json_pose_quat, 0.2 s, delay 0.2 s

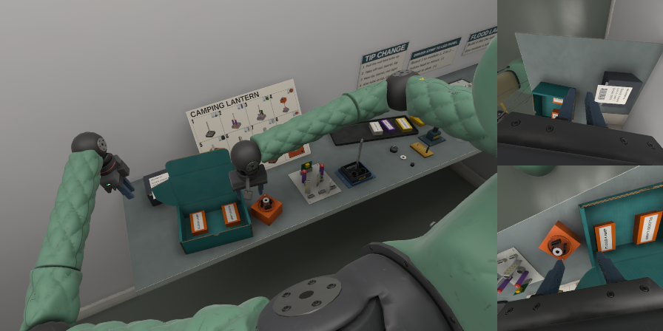R 661 133 1019, 18 -3 -98, 18 98 1, 61. L 801 494 1082, -3 -17 -98, 98 -18 0, 20. Base. Camera 22 327 1805, 68 -22 -70, -40 -91 -10
{"right": {"position": [0.661, 0.133, 1.019], "rotation": [0.089, 0.089, 0.992, -0.005], "gripper": 0.061}, "left": {"position": [0.801, 0.494, 1.082], "rotation": [0.055, 0.766, 0.637, -0.067], "gripper": 0.020}, "base": [0.000, 0.000, 0.000]}

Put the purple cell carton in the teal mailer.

{"right": {"position": [0.645, 0.012, 1.027], "rotation": [0.087, 0.089, 0.992, -0.007]}, "left": {"position": [0.801, 0.493, 1.082]}, "base": [0.000, 0.000, 0.001]}
